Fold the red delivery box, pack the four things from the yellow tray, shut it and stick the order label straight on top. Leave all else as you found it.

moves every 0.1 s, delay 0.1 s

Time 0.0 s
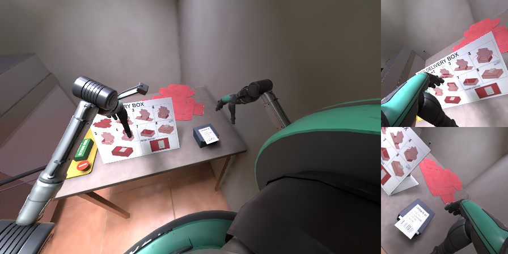C546 R543604370500600500449501586096t515488623i521606624m504606625r487607622l472604602e588590281 L438586336499600500551501414096t515512623i521394624m504394625r487393622l472396602e418581248 E469546

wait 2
Li501500500r500511501l500502501
Li502500500m501500500r500542494l502524507
Li502500500m502500500r502564467l506554496
Lr503551448l507561468
Ll504538454
Ll502511463
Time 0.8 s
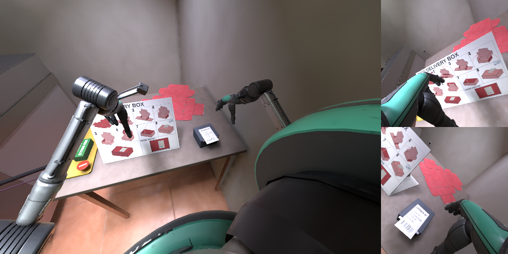C546 R543604370500600500449501586096t515488623i521606624m504606625r487607622l472604602e588590281 L438586336499600500551501414096t515512623i523394624m506394625r490460581l478458587e418581248 E469546

Ll500500484
Li501502501r500500495l501500494
R491500496500499500500 L497499508500501500500t500494501i501509501m500506500l500500498e495493503
R478501491500497500500 L493499521501504500500t500489501i500514501m500512500e488482508
R468501487500495500500 L489499530501505500500t500489501i500512500m500512500e485475512
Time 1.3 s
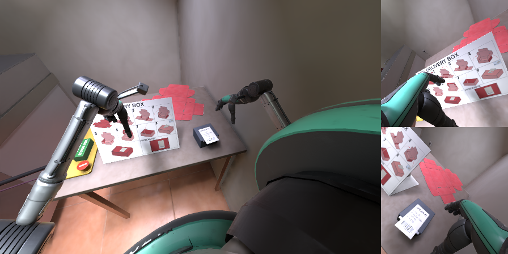C546 R541604369500600500448501585096t515488623i521606624m504606625r487607622l472604602e587590281 L437586338499600501550501413095t515509624i524401626m506397625r490460567l479461560e415578249 E469546

R466501486500494500500 L488499532501506500500t500488500i500510500m500512500e491477513
R466501486500495500500 L488498532501506500500t500487500i500511500m500512500
R466501486500495500500 L489498532502506500500t500487500i500511500m500512500
R466501486500495501500 L490498533502506500500t500487500i500511500m500512500
R466501486500495501500 L489498533502506500500t500490500i500505500m501510500
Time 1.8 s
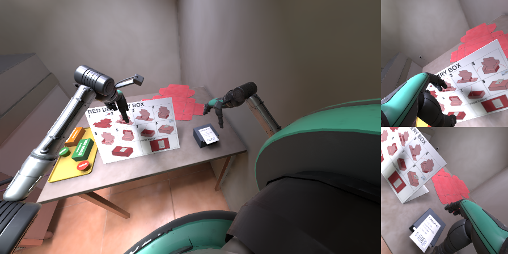C546 R524605362501600500440501580096t515488623i521606624m504606625r487607622l472604602e584592283 L431585354499600502541502409056t515489624i524419626m506417625r490460566l479461560e415568257 E469546

R466501486500495500500 L489498533501506500500t500497500i500505500m501505500
R466501486500494500500 L489499533502505500500t500498500m500503500
R466501486500494501500 L489499533502505501500t500498500i500503500m500502500
R466501486500495501500 L490499533502506501500t501487498i499507499m500507498r500500498l500500498
R467501486500495500500 L491498532501506500500t500498500i500501500m500502500r500500499l501500500e516466518
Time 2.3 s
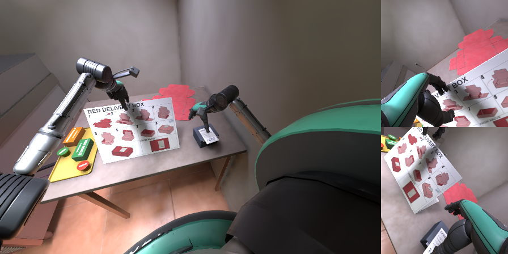C546 R506606355500600500433500574096t515488623i521606624m504606625r487607622l472604602e578593287 L426585371499600503532503405041t515482624i524426626m506426625r490460566l479461560e422557266 E469546

R469501487500495500500 L491499530501506500500i500498500m500499500e519460518
R475501489500496500500 L491498525502504500500r500500501l500500501e523463516
R486500494 Le514479509
L499499504
R500499499500500501500
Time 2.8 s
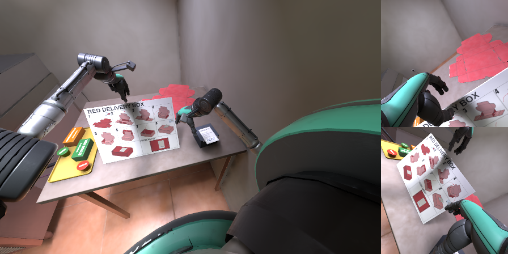C546 R494606350501600500428501570096t515488623i521606624m504606625r487607622l472604602e573595289 L422584382499600504525504403039t515480624i524425625m506426625r490460566l479461560e430543272 E469546

hold
hold
L501510500
L502519499
L502524498e496510496
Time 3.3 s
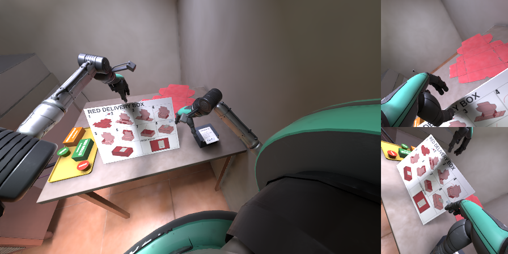C546 R494606350500600500428500570096t515488623i521606624m504606625r487607622l472604602e573595289 L422587383499600505525505403040t515480624i524425625m507426625r490460566l478461560e430545272 E469546

L501523497e493509496
L501523495e490509495
L502522494e490510495
L501513496
hold
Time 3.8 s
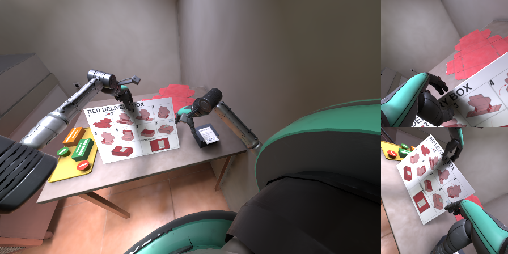C546 R494606350500600500428500570096t515488623i521606624m504606625r487607622l472604602e573595289 L423598381499600505525505403040t515480624i524425625m506426625r490460566l478461560e426549270 E469546

L500500500
hold
Lt500496500i500503500m500502500
Lt500494500i500505500m500505500
Li500505500
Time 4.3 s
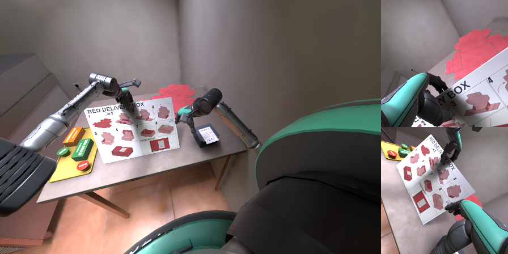C546 R494606350500600500428500570096t515488623i521606624m504606625r487607622l472604602e573595289 L423599381499600505525505403037t515479624i524427625m506427625r490460566l478461560e426549270 E469546

Lt500495500i500505500m500505500
Lt500496500i500505500m500504500
Lt500496500i500505500m500504500
Lt500496500i500505500m500504500
Lt500496500i500505500m500505500
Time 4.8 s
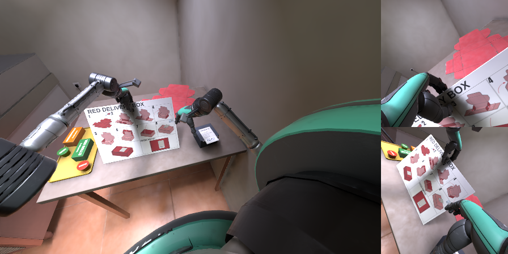C546 R494606350500600500428500570096t515488623i521606624m504606625r487607622l472604602e573595289 L423599381499600505525505403022t515471624i524435626m506434625r490460566l478461560e426549270 E469546

Lt500496500i500506500m500505500
Lt500501500i500506500m500505500
Lt500501500i500506500m500505500
Li500506500m500505500
Li500506500m500505500
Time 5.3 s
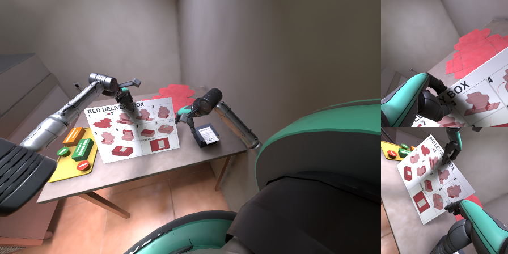C546 R494606350500600500428500570096t515488623i521606624m504606625r487607622l472604602e573595289 L423599381499600505525505403012t515470625i524444626m506442625r490460566l478461560e426549270 E469546

Li500505500m500505500
Li500502499m500505500
Lt501490498i499506498m500503499
Lt503473490i497513494m499508494r500499498l501499498
Lt505460481i495518491m498514490r500500497
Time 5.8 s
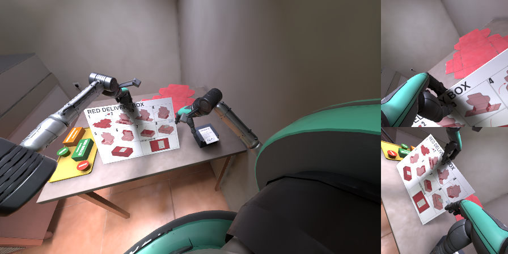C546 R494606350500600500428500570096t515488623i521606624m504606625r487607622l472604602e573595289 L423599381499600505525505403006t515469625i524448626m506449625r490460566l478461560e426549270 E469546

Lt505459478i494520489m498514490r500500497l501500497
L500499500501500501500t505460479i494519491m498514492r500500497l500500497
L500500501r500500497
Lr500500497l500500498
Lr500500497l500499498
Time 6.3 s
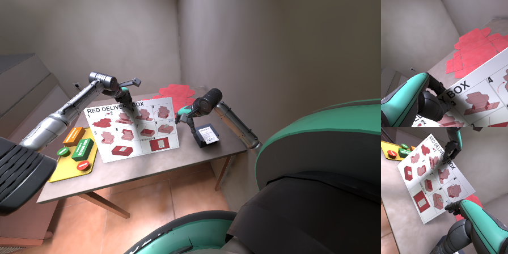C546 R494606350500600500428500570096t515488623i521606624m504606625r487607622l472604602e573595289 L423598380499600504525504403000t515466624i523451625m506451623r490460562l479460556e426549270 E469546

hold
Lm498513491r500499497l500499498
hold
Ll500499498
Lr499499499l500499498
hold
L500501499
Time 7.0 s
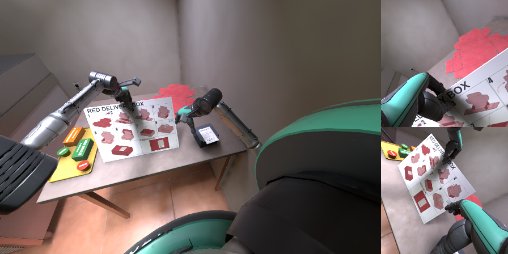C546 R494606350500600500428500570096t515488623i521606624m504606625r487607622l472604602e573595289 L423598380499600504525504403000t515466624i523451625m506452623r490459557l478458551e426548270 E469546

L502496489i495518491r500499499
L505490477
L507486469
L507485467i495515492r500499499
L507485468
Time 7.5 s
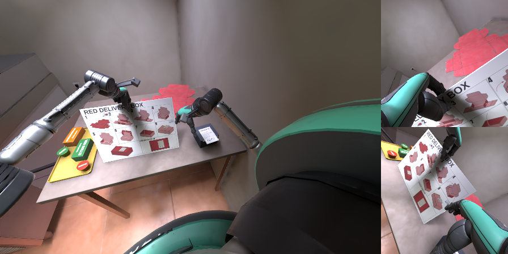C546 R494606350500600500428500570096t515488623i521606624m504606625r487607622l472604602e573595289 L425594371498600504525505403000t515465623i523452624m506451623r490458556l478458551e412554261 E469546

L508483470e475501481
L507478476
L505472483
L502467491
L499466497500499500500
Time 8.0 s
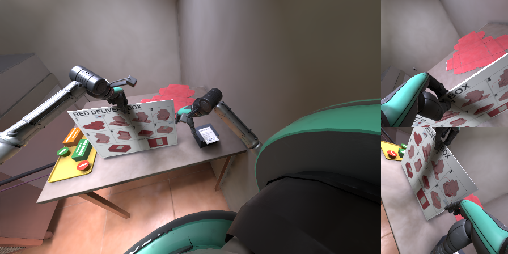C546 R494606350500600500428500570096t515488623i521606624m504606625r487607622l472604602e573595289 L428584359498600505525506403000t515464623i524453624m506452622r490457556l478458551e403552255 E469546

L492469502500496500500
L485473505500493500500
L476481508500490500500
L469487510500487500500
L463491512500485500500
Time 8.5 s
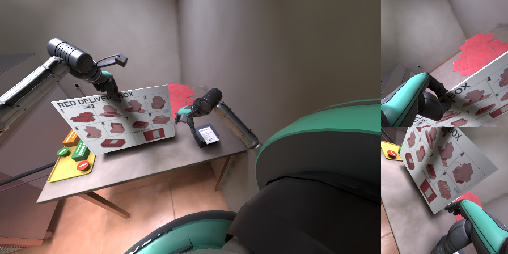C546 R494606350500600500428500570096t515488623i521606624m504606625r487607622l472604602e573595289 L421571361498600505536505407000t515464623i524453624m506452622r490457556l478458551e404546258 E469546

L464493512500485500500
L476496508500489500500
hold
hold
hold
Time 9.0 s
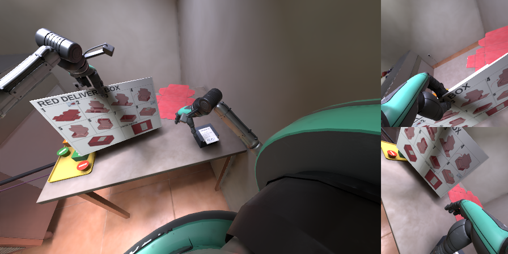C546 R494606350500600500428500570096t515488623i521606624m504606625r487607622l472604602e573595289 L409569365498600504552505415000t515464623i524453624m506452622r490457556l478458551e407543260 E469546

hold
hold
B502501497
B508505487
B517511473
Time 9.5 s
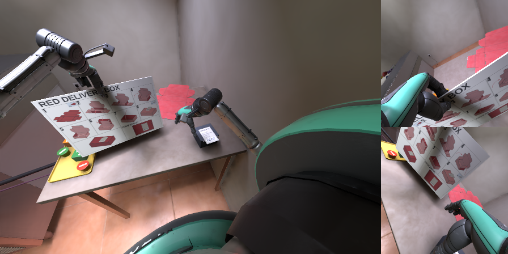C546 R494606350500600500428500570096t515488623i521606624m504606625r487607622l472604602e573595289 L409569365497600505552505415000t515464623i524453624m506452622r490457556l478458551e406543261 E469546

B525517459
B532521449
B536524442
B538524440
B536523442
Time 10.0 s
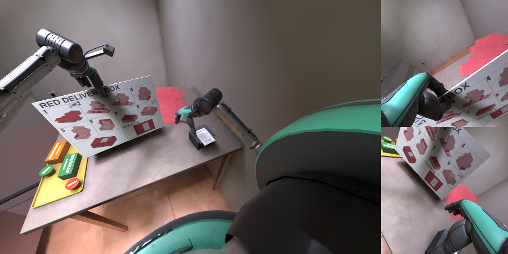C546 R494606350500600500428500570096t515488623i521606624m504606625r487607622l472604602e573595289 L409569365497600505552505415000t515464623i524453624m506452622r490457556l478458551e407543261 E469546

B533520448
B526517457
B518512469
L502497498 B509507484
hold
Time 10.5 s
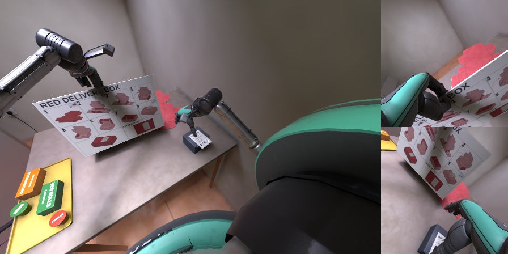C546 R495606350500600500428500570096t515488623i521606624m504606625r487607622l472604602e574595288 L409570365498600504552505415000t515464623i524453624m506452622r490457556l478458551e408543260 E469546

B500500500
B501500498
B503502496
B504503494
B505503493
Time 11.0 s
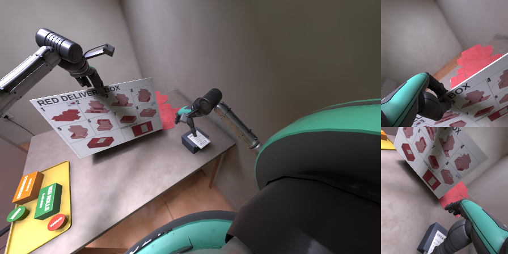C546 R494606350500600500428500570096t515488623i521606624m504606625r487607622l472604602e572595289 L409569365497600505552505415000t515464623i524453624m506452622r490457556l478458551e406543261 E469546

B505503492
Lt505462478i495514493 B505504491
B506505490
B507505489
B507505488
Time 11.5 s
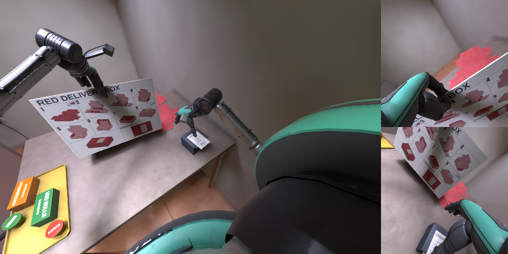C546 R494606350500600500428500570096t515488623i521606624m504606625r487607622l472604602e573595289 L409569365497600504552505415000t515464623i523452625m506452622r490457556l478458551e406543261 E469546

B507505487
Lt504463479i495516491 B508506487
B509506486
B509506486
B509506485
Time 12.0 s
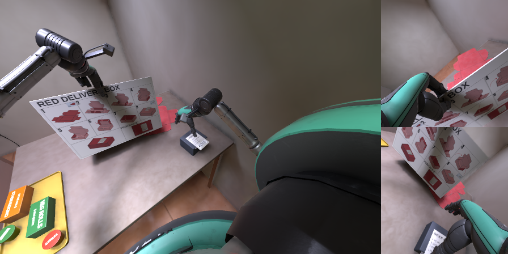C546 R494606350500600500428500570096t515488623i521606624m504606625r487607622l472604602e573595289 L409569365497600504552505415000t515464623i523452624m506452622r490457556l478458551e406543261 E469546

B509506485
B510506484
B510507484
B509507485
B509507485
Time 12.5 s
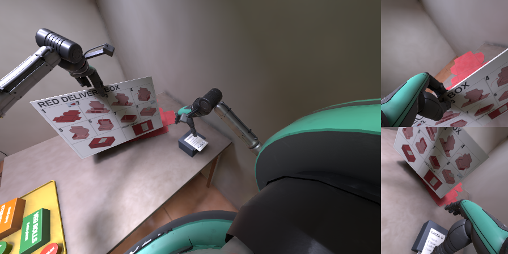C546 R494606350500600500428500570096t515488623i521606624m504606625r487607622l472604602e573595289 L409569365497600504552505415000t515464623i523452624m506452622r490457556l478458551e406543261 E469546

B509506485
Li495515492 B509506485
B508505486
B508505487
B508505488
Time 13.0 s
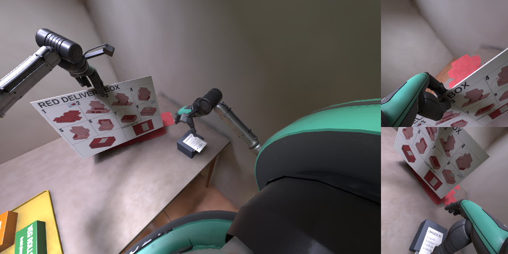C546 R494606350500600500428500570096t515488623i521606624m504606625r487607622l472604602e573595289 L409569365497600504552505415000t515464623i524452624m506452622r490457556l478458551e407543261 E469546

B507505489
B506505489
B506505490
B505504492
B504503493
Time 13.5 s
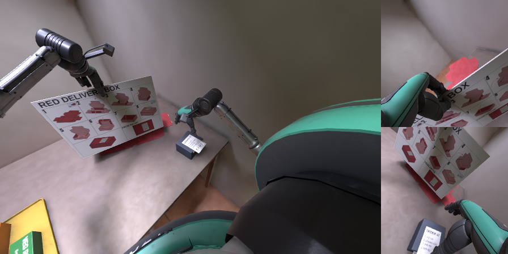C546 R494606350500600500428500570096t515488623i521606624m504606625r487607622l472604602e573595289 L409569365497600504552505415000t515464623i524452624m506452622r490457556l478458551e407543261 E469546

B504502494
B503502495
B502501497
B501501498
hold
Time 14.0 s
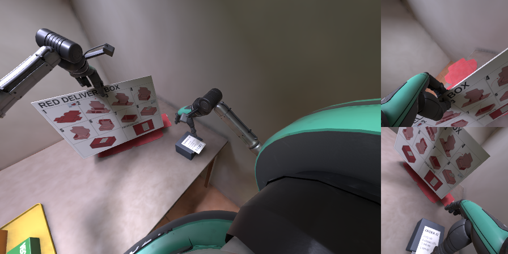C546 R494606350500600500428500570096t515488623i521606624m504606625r487607622l472604602e573595289 L409569365497600504552505415000t515464623i524452624m506452622r490457556l478458551e407543260 E469546

hold
hold
hold
hold
hold
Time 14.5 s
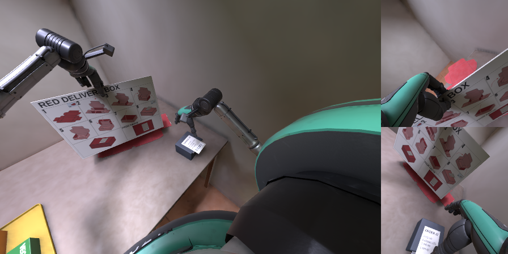C546 R494606350500600500428500570096t515488623i521606624m504606625r487607622l472604602e573595289 L409569365497600504552505415000t515464623i524452624m506452622r490457556l478458551e407543260 E469546

hold
hold
hold
hold
hold
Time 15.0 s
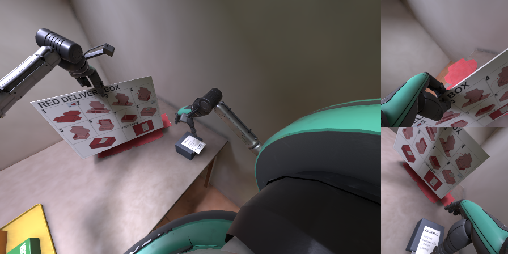C546 R494606350500600500428500570096t515488623i521606624m504606625r487607622l472604602e573595289 L409569365497600504552505415000t515464623i524452624m506452622r490457556l478458551e407543260 E469546

hold
hold
hold
hold
hold
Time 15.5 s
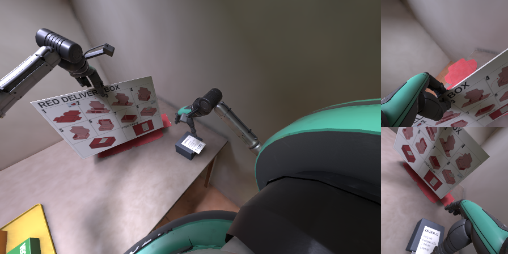C546 R494606350500600500428500570096t515488623i521606624m504606625r487607622l472604602e573595289 L409569365497600504552505415000t515464623i524452624m506452622r490457556l478458551e407543260 E469546

hold
hold
E509500
E532502
E565504
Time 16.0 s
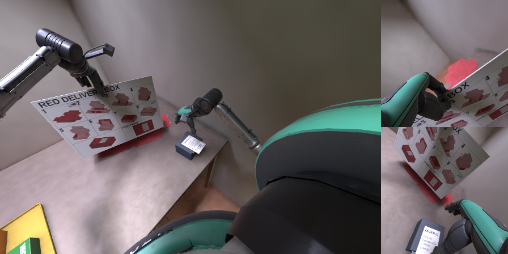C546 R496606350500600500429500571096t515488623i521606624m504606625r487607622l472604602e574595288 L411569367498600504551505414000t515464623i524452624m506452622r490457556l478458551e407543262 E470546

E599505
E627507
E643507
E645508
E633507
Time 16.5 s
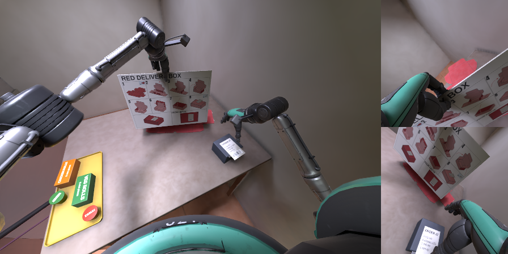C548 R560605334500600500477500597096t515488623i521606624m504606625r487607622l472604602e594594240 L497569393500600505498505400000t515464623i524452624m506452622r490457556l478458551e438542306 E502547

E607506
E571504
hold
hold
hold
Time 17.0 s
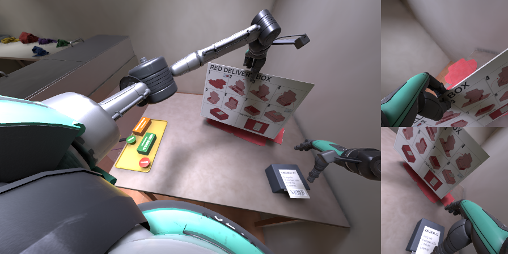C549 R600605297500600500522500598096t515488623i521606624m504606625r487607622l472604602e589594198 L568568378502600505455505411000t515464623i524452624m506452622r490457556l478458551e477542325 E528549

hold
hold
hold
R497504518502502500500 L481499507500497500500
R494509537503503499500 L463499515500495500500
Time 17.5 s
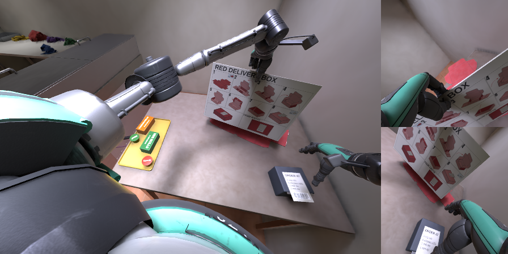C549 R601605296500600500524500597096t515488623i521606624m504606625r487607622l472604602e589593197 L571568377503600504453505412000t515464623i524452624m506452622r490457556l478458551e479542325 E529549

R491511548504504499500 L452499521500493500500t503463479i495514493
R490511549504504498500 L452499521500493500500
R491511546505504498500 L453499520500493500500
R493510540504504498500 L454499518500493500500e466501505
R496506524503502499500 L455498517500493500500
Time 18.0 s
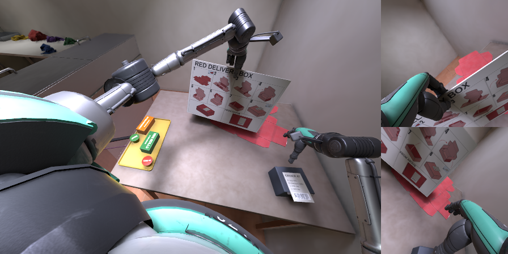C549 R597611321503600507531493595096t515488623i521606624m504606625r487607622l472604602e584596216 L545568388502600505465505406000t515463623i524451625m506452622r490457556l478458551e459545329 E529549

R498502509 L455498518500494501500
R499500501501500500500 L454499518500494501500
L454499518500493500500
L454499519500493500500
L454499519500493500500
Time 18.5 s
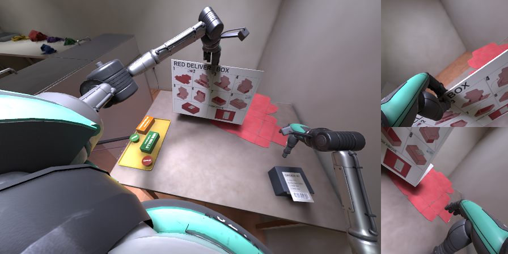C549 R596612324503600508532491595096t515488623i521606624m504606625r487607622l472604602e583596218 L524568397502600505476505403000t515463623i523451625m506451622r490457556l478458551e447546330 E529549

L454499519500493500500e474496497
L455499518500493500500e475495496
L455498519500493501500e478496495
R500499499 L455498519500493501500e480496495
L454499519500493500500
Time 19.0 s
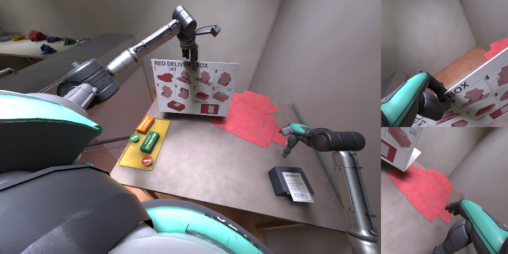C549 R596612324503600508531491595096t515488623i521606624m504606625r487607622l472604602e583596218 L498569408500600505489505401000t515463623i523451625m506451622r490457556l478458551e432545327 E529549

L454499519500493500500
L454499519501494500500
L455499518501494500500
L455499518500493500500
L455498518500493500500
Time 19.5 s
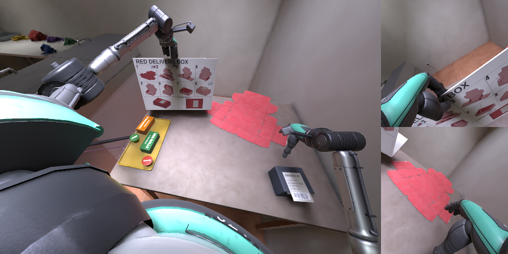C549 R597612324503600508532491595096t515488623i521606624m504606625r487607622l472604602e584596218 L475569418500600505500505400000t515463623i523451625m506451622r490457556l478458551e424543325 E529549

L454499519500493501500
L455499519501493501500
L455499519501493500500
L457498517501494500500
L473498510500496500500
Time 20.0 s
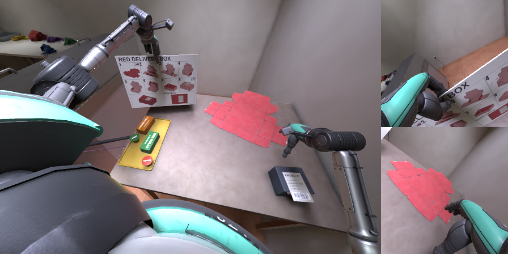C549 R597612324503600508532491595096t515488623i521606624m504606625r487607622l472604602e584596218 L451569428499600505512505401000t515463623i523451625m506451622r490457556l478458551e422542324 E529549

L490498503
hold
hold
hold
hold
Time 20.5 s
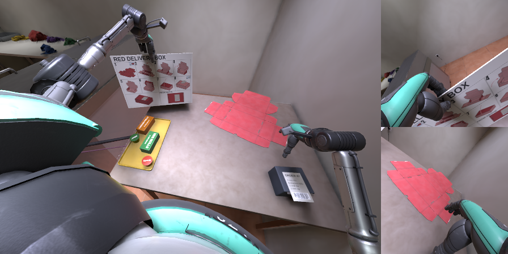C549 R596612324503600508532491595096t515488623i521606624m504606625r487607622l472604602e583596218 L449569429499600505514505401000t515463623i523451625m506451622r490457556l478458551e422541324 E529549

hold
hold
R501499499e500504502 Le499500500
Re501507503 Le499502501
Re502510504 L500498500e500506502
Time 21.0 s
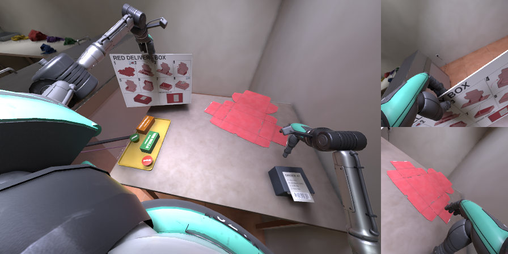C549 R597611324503600508531492595096t515488623i521606624m504606625r487607622l472604602e583596218 L449568428499600505514505401000t515463623i523451625m506451622r490457556l478458551e422540324 E529549

R500498500e503511505 L500496500e501508502
R500498500e504512506 Le502509502
Re504514507 Le502511503
Re505515508 Le502512503
Re505517509 Le503513504
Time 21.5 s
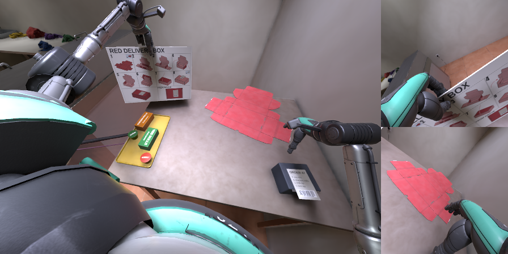C550 R596603323503600508532491594096t515488623i521606624m504606625r487607622l472604602e584594219 L448560428499600505514505401000t515463623i523451625m506451622r490457556l478458551e422537324 E529549

R500498500e506517510 Le503514504
Re506518511 Le503514504
Re506518512 Le504514505
Re506518512 Le504514505
R500498499e506517513 Le504514505
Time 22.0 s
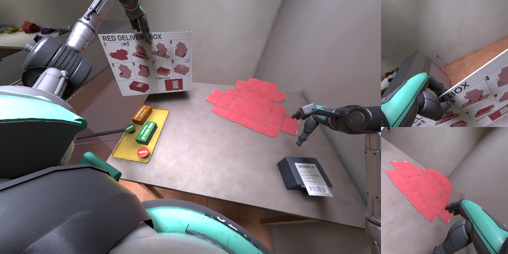C551 R594590320503600508531491595096t515488623i521606624m504606625r487607622l472604602e586592223 L446547425499600505514505401000t515463623i523451625m506451622r490457556l478458551e423533324 E529549

Re506517513 Le505514505
Re506517514 Le505514506
Re507517514 Le505513506
Re507517515 Le506513506
Re507516516 Le506514506
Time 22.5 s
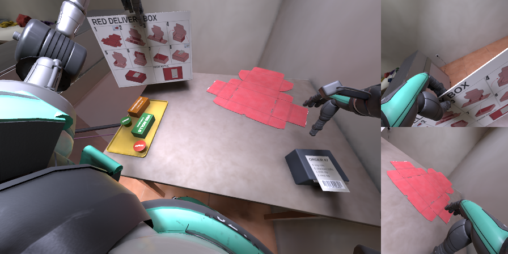C553 R593577317503600508531491595096t515488623i521606624m504606625r487607622l472604602e588588227 L444535421499600505514505401000t515463623i523451625m506451622r490457556l478458551e423527323 E529549

R500500500e506516516 Le506513507
Re506515517 L501499499e506513506
Re506514516 Le506512506
Re506512514 Le506510505
Re505509512 Le505508504
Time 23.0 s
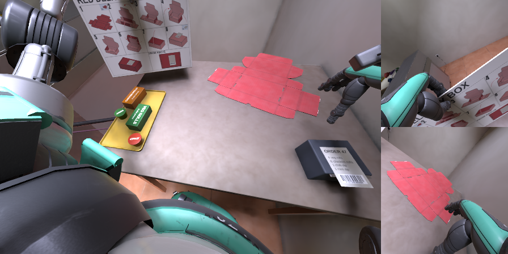C555 R590566313503600508531491595096t515488623i521606624m504606625r487607622l472604602e589583231 L442523417499600505514505401000t515463623i523451625m506451622r490457556l478458551e424522322 E529549

R500500499e503508509 L500499500e504506503
Re502506507 Le504505503
L500500499
R500501500
Re501502501 Le500501500
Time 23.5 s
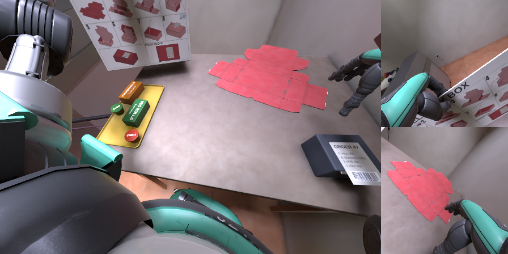C556 R589561312503600508531491595096t515488623i521606624m504606625r487607622l472604602e589581233 L441518415499600505515505401000t515463623i523451625m506451622r490457556l478458551e424519322 E529549

hold
hold
hold
hold
L502508499500501500500
